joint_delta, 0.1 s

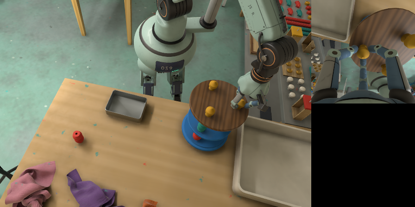R joints -21 17 99 -3 58 148, 444 171 284, 0 0 -100, -57 -82 0, 29, tips 0 -23 147, 19 11 147, -19 11 147. Torso joints 291. Base. Camera 828 -226 962, -51 12 -85, 13 99 6

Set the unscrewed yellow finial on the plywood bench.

R500500500500500430484t500508496i490494495m511493494 B500500500
